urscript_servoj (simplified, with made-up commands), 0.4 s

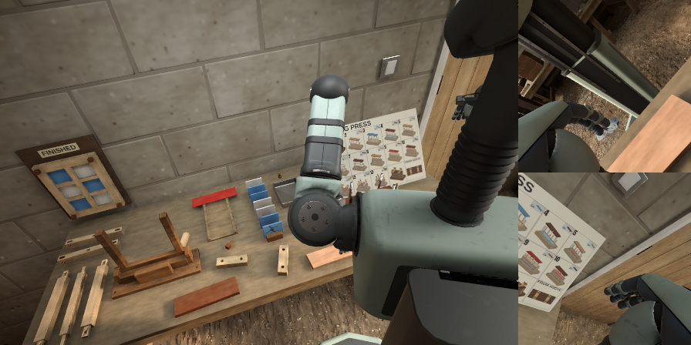R joints 146 28 39 96 47 -12 -25, 579 -208 326, 1 0 -100, 100 0 1, 81, tips 13 -10 103, 18 89 104, 3 90 105, -11 90 102. L joints 128 -3 -3 127 -24 -32 -145, 265 153 71, 0 0 -100, 87 49 0, 63, tips 13 -1 105, 20 -78 105, 6 -77 105, -8 -34 55. Torso joints 748. Base. Camera -283 197 779, 75 25 -61, 23 -97 -12
right: servoj([2.5440, 0.4931, 0.6858, 1.6790, 0.8220, -0.2058, -0.4336])
right: rq_move(0)
right: set_thumb([0.013, -0.010, 0.103])
right: set_index([0.018, 0.089, 0.104])
right: set_middle([0.003, 0.090, 0.105])
right: set_ring([-0.011, 0.090, 0.102])
left: servoj([2.2271, -0.0437, -0.0450, 2.2194, -0.4196, -0.5549, -2.5242])
left: rq_move(54)
left: set_thumb([0.013, -0.001, 0.105])
left: set_index([0.020, -0.078, 0.105])
left: set_middle([0.006, -0.077, 0.105])
left: set_ring([-0.008, -0.034, 0.055])
set_torso([0.748])
set_base([0.000, 0.000, 0.0000])

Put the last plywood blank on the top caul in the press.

left: servoj([2.1858, -0.0460, -0.0467, 2.1998, -0.4150, -0.5328, -2.5307])
left: rq_move(55)
left: set_index([0.020, -0.077, 0.105])
